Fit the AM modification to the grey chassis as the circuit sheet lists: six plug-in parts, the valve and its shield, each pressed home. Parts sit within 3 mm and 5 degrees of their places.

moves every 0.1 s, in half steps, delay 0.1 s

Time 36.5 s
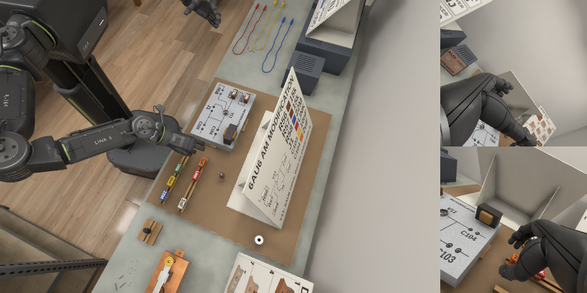C565 R472680330524595522591486461038t513514604i520565606m505565605r492534555l482533550e377614297 L485623420493488401402481509081t513510603i518411604m503411605r489410602l476412586e431649528

R430506392
R430506392
R430506392
R431508396500502500500
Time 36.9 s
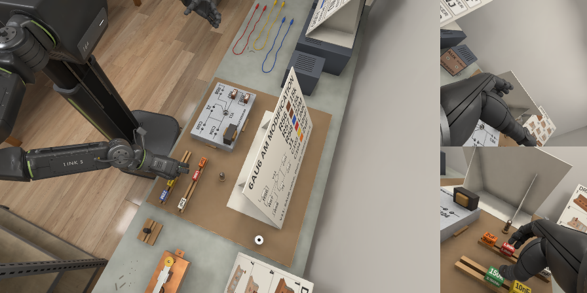C565 R460681311524594523591486461038t513514604i520565606m505565605r492534555l482533550e360613297 L485623420493488401402481509081t513510603i518411604m503411605r489410602l476412586e431649528

R439510405
R447514420
R462522440
R473526461
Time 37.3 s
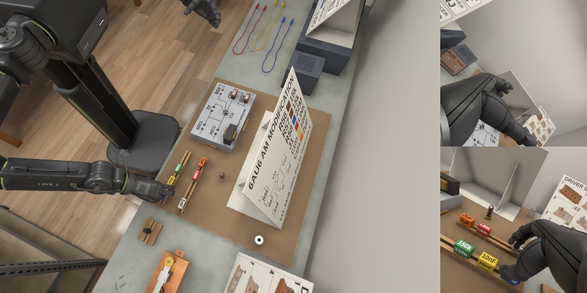C565 R450684296525594523591486460038t513514604i520565606m505565605r492534555l482533550e351613298 L485623420493488401402481509081t513510603i518411604m503411605r489410602l476412586e431649528

R486520480
hold
R497502500
hold
